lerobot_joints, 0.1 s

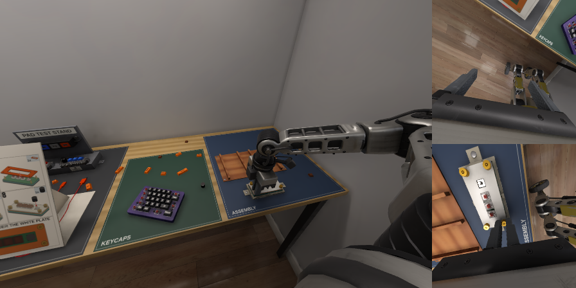R joints 83 78 -103 121 -102 74 152, 337 -330 859, 0 0 -100, -96 29 0, 11. L joints 0 115 17 129 -60 87 -139, 297 313 1080, 0 0 -100, 0 -100 0, 110. Torso joints 411. Base. Head -29 36. Camera 117 -42 1301, 71 -39 -58, -48 -88 0
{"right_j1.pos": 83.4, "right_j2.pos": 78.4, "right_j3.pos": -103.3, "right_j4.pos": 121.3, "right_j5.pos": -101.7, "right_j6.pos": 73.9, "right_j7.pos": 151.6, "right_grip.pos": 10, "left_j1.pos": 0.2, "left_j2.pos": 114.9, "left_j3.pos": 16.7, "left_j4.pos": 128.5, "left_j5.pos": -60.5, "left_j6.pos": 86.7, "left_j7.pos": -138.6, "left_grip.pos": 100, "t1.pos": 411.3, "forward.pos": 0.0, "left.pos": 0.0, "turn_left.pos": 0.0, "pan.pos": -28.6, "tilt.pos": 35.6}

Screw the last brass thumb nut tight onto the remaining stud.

{"right_j1.pos": 83.2, "right_j2.pos": 78.4, "right_j3.pos": -103.1, "right_j4.pos": 121.2, "right_j5.pos": -101.7, "right_j6.pos": 74.0, "right_j7.pos": 154.3, "right_grip.pos": 0, "left_j1.pos": 0.2, "left_j2.pos": 114.9, "left_j3.pos": 16.7, "left_j4.pos": 128.5, "left_j5.pos": -60.5, "left_j6.pos": 86.7, "left_j7.pos": -138.6, "left_grip.pos": 100, "t1.pos": 411.3, "forward.pos": 0.2, "left.pos": 0.0, "turn_left.pos": 0.0, "pan.pos": -28.5, "tilt.pos": 35.6}
